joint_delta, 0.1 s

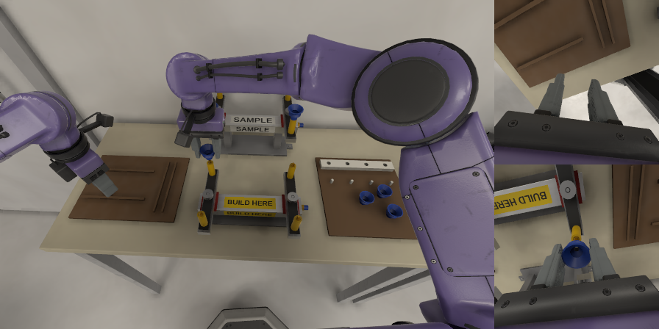R joints 126 -9 50 69 -13 -83 83, 513 75 1019, 0 0 -100, 9 100 0, 39. L joints 100 76 86 118 -47 -115 -140, 437 318 1002, 0 0 -100, -64 -77 0, 38. Torso joints 757. Base. Camera 125 -4 1465, 61 -3 -79, -5 -100 0

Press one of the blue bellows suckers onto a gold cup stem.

R502501498511496510501490 B500500500
